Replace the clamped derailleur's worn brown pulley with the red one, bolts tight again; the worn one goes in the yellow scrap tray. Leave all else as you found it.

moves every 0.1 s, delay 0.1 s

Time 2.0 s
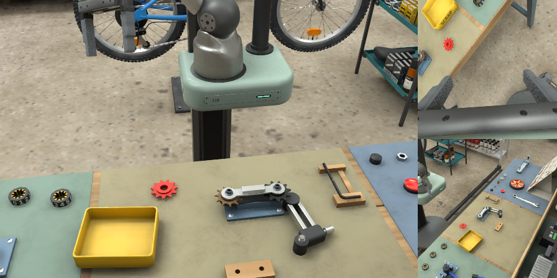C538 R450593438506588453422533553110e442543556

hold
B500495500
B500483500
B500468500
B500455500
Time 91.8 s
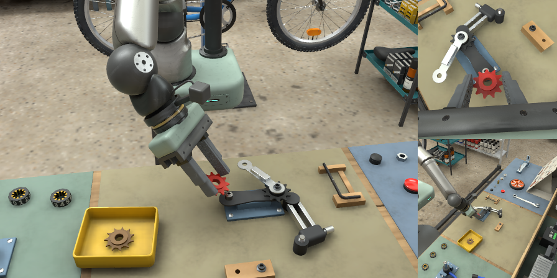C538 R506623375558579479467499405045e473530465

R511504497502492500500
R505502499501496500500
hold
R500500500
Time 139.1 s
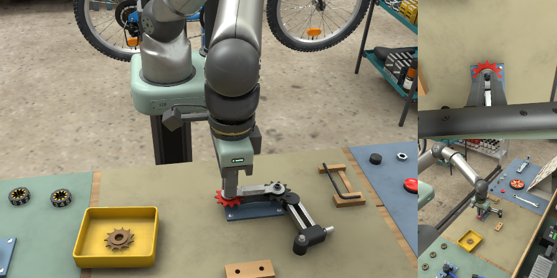C538 R507626375500600500507500600009e516549463

R500500500500558500500e514512500
R500500500500558500500
R500500500500558500500e514514500
R500500500500558500500
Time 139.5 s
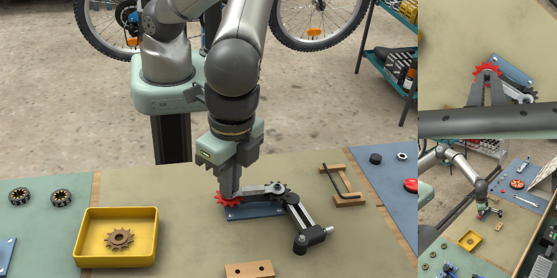C538 R507626375500600500582500557009e522554463

R500500500500558500500e512513499
R500500500500558500500
R500500500500558500500e511514499
R500500500500558500500
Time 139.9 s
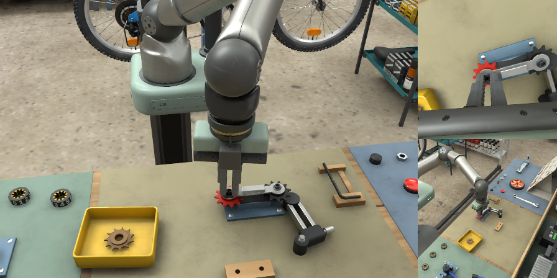C538 R507626375500600500596500472009e527560463

R500500500500558500500e509514499
R500500500500558500500
R500500500500558500500e508514498
R500500500500558500500
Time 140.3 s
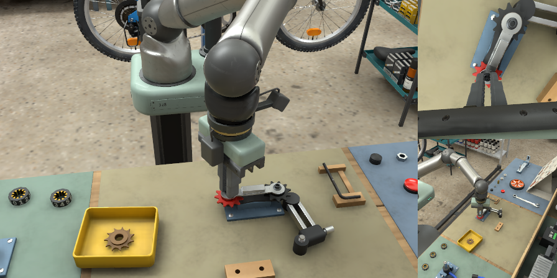C538 R507626375500600500538500408009e531566462

R500500500500558500500e507514498
R500500500500558500500
R500500500500558500500e506513498
R500500500500558500500
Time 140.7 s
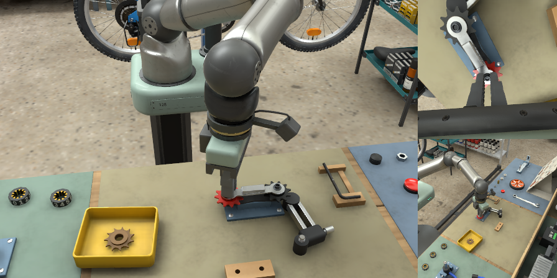C538 R507626375500600500452500412009e534572461

R500500500500558500500e504512497
R500500500500558500500
R500500500500545500500
R500500500500521500500
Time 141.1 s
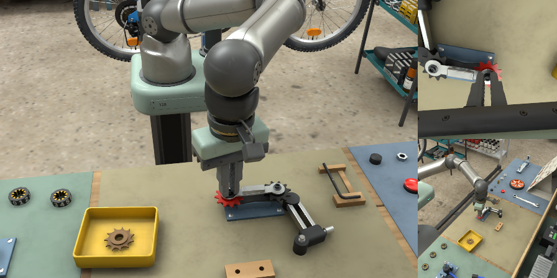C538 R507626375500600500402500479009e535576461

hold
hold
R500500500500500500510
R500500500500500500508
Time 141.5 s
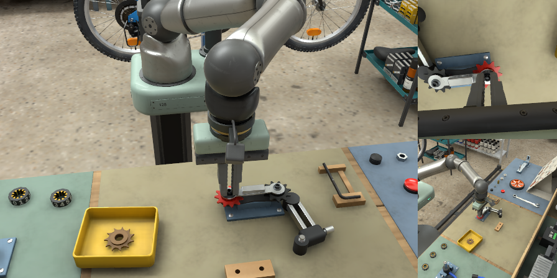C538 R507626375500600500401500489014e535576461

hold
hold
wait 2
R500496500
R500493500500499500500
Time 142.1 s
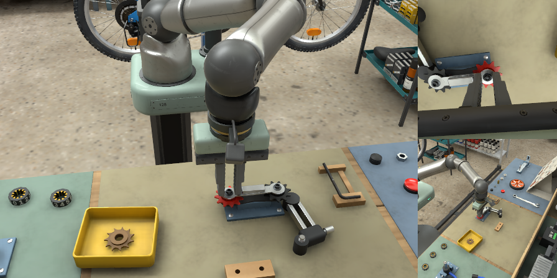C538 R507626375500600500401500489016e535576461

R501494500500494500500e499500498
R502498500501487500500
R503500500500477500500
R503499501500468500500
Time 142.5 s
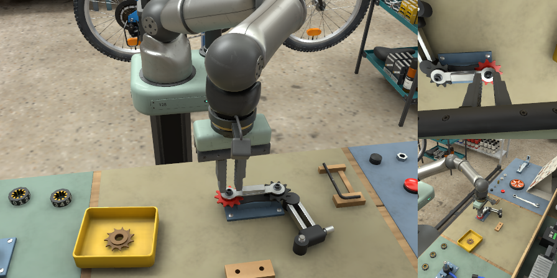C538 R508624375500600500403500475016e535574461

R505498501500459500500e499493503
R506498500500453500500e499493503
R506499501500450500500e498491503
R506498501500450500500e498490504
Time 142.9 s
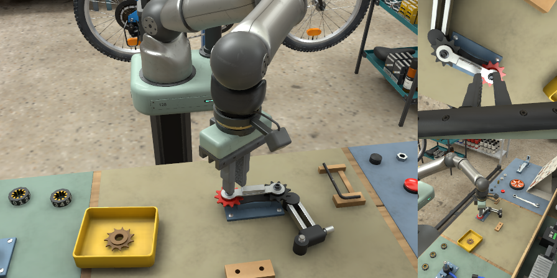C538 R510624375500600500439500421016e534571463

R506498501500450500500e497489504
R507498501500450500500e497489504
R506498501500449500500e496489504
R506499501500450500500e496490503
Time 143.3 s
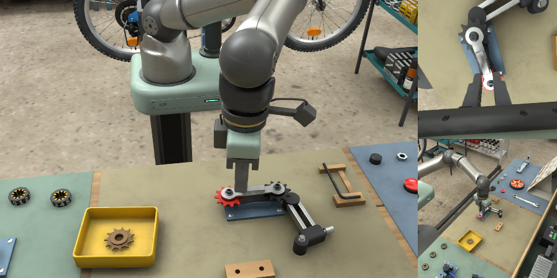C538 R513623376500600500511500401016e533566464

R506499501500450500500e495489503
R506499501500450500500e495489503
R506498501500450500500e494489502
R507499501500450500500e494489502
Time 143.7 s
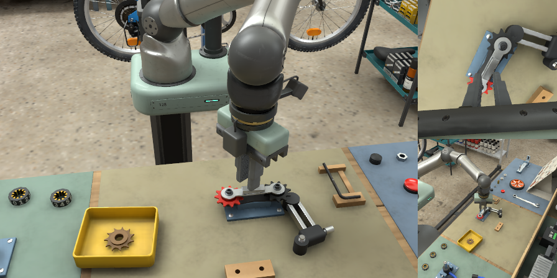C538 R516622376500600500577500437016e530561466

R506499501500450500500e494490502
R506499501500450500500e493490501
R506499500500450500500e492490501
R506499501500450500500e493490501
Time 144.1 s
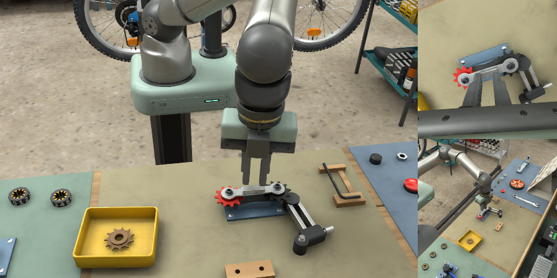C538 R519622377500600500600500508016e527557467

R506499501500449500500e493490501
R507499501500449500500e492490500
R506500501500450500500e491491500
R506500501500450500500e491491500
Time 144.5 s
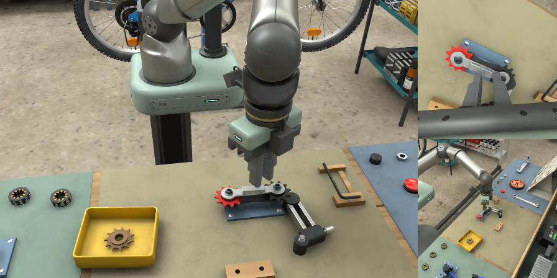C538 R521621377500600500565500576016e524552467

R506499501500450500500e491492500
R506499501500450500500e491492500
R506500501500450500500e491493499
R507499501500450500500e491493499
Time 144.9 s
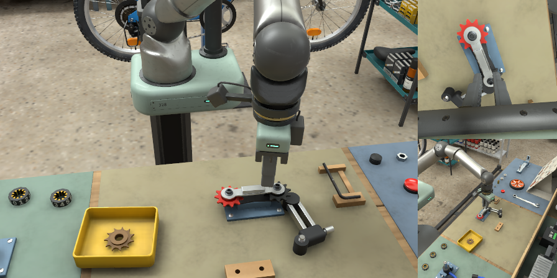C538 R524621378500600500494500600016e520549467

R506500500500450500500e491493499
R505500500500451500500e491494498
R505500501500456500500e492495499
R505500501500463500500e494496499
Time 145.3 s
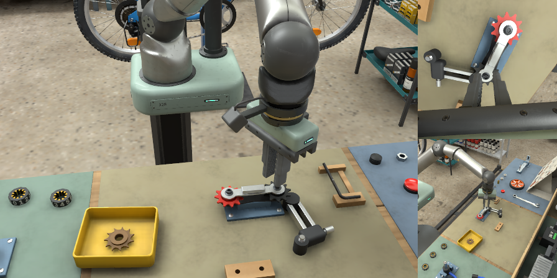C538 R527621378500600500427500569016e516546466

R504500500500473500500
R502500500500483500500
R501500500500492499500
hold
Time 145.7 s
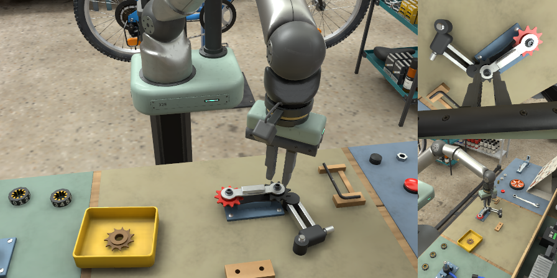C538 R528621378500600500408500538016e514545466

R500500500500500500500
hold
R500501500
R500503500
R500506501
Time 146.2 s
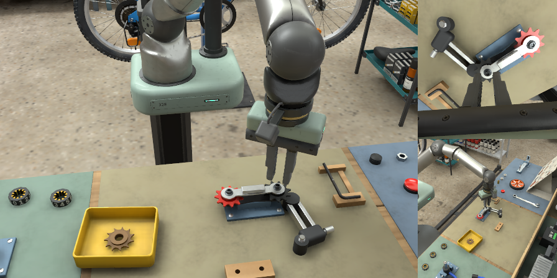C538 R528622378500600500407500537016e514545465

R500508501
R500510500
R500508500
R500505500
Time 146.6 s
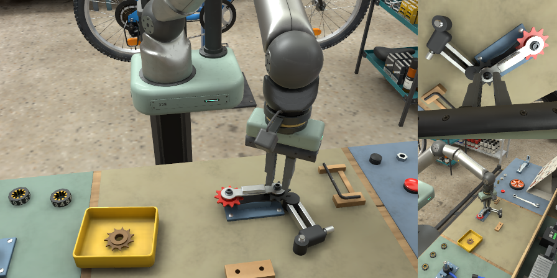C538 R528626378500600500407500538016e515546465

R500502500
hold
R500500500500500500484
hold
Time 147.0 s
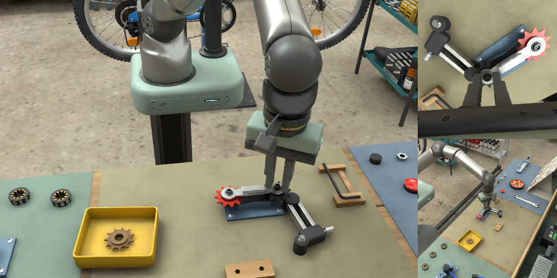C538 R528626378500600500407500538009e515546465

hold
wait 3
R500500500500524500500e508504502
R500500500500549500500
R500500500500558501500
